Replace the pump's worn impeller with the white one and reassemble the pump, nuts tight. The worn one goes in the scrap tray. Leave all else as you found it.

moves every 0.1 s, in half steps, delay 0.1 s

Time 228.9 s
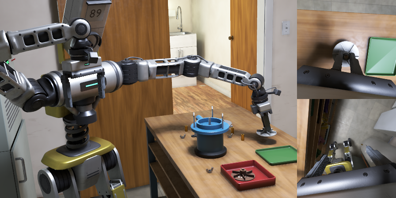C515 R451575528500600500432500427110e382532502 L620647648524597501504500400021e543577668

B500500570
B500500564
B500500555
L500500498 B500500543
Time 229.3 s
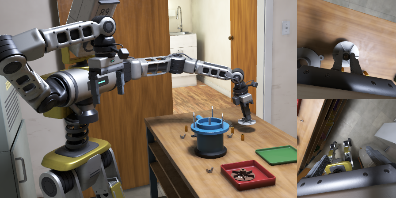C515 R467575535500600500448500414110e406532495 L608647687523597505524500403021e528577692

L501500496 B500500530
B500500515
R498500498 L501498496502500500500
hold
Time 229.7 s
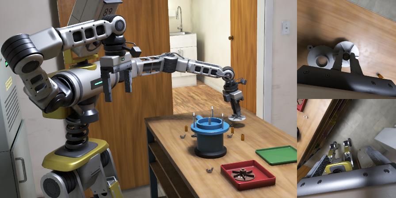C515 R473574539500600500455500411110e417532494 L602647701523597507531500405021e519577701

hold
hold
L498498498
L492490487500504500500
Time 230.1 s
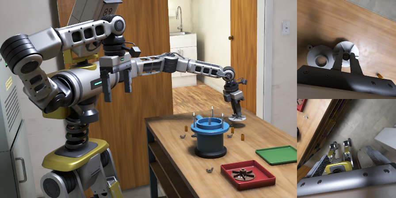C515 R472574539500600500455500411110e417532494 L602647700523597508531500405021e520577701

L484478471498508500500
L469456449498512500500
L458440431500516500500
L451428420500520500500
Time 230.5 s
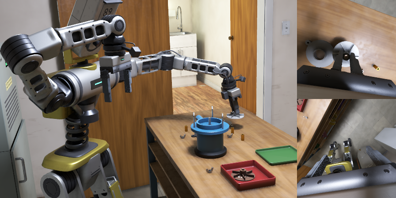C515 R472574539500600500455500411110e417532494 L597640692524597506524500403021e516575705

L450424416500522502500
L450424416500522502500
L450426416500522502500
L448428413500522500500
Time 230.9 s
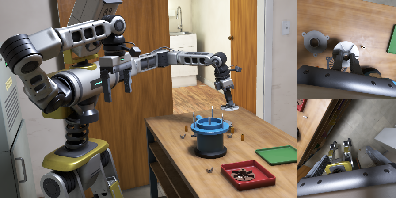C515 R472574539500600500455500411110e417532494 L587624674524597502509500400021e512572709

L447432409500522500500
L443438407500522502500
L442446404500522502500e519476479
L440460400500522502500
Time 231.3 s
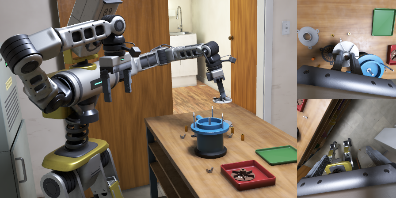C515 R472574539500600500455500411110e417532494 L575610654525597498492500400021e513569708

L438476398500522502500
L440498398498522502500
L443514407498520500500
L458520431500516500500
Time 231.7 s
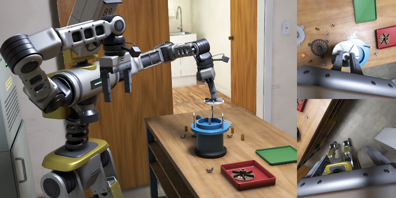C515 R472575538500600500455500411110e417532494 L562606632524597494476500403021e519565701

L474518456500510502500
L489512480
hold
L500500500
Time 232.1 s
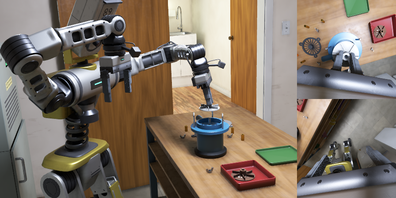C515 R472575538500600500455500411110e417532494 L557610624523597493470500404021e522565696

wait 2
L500500500
L500508500
L500524500500502498500
L500540500e497504506
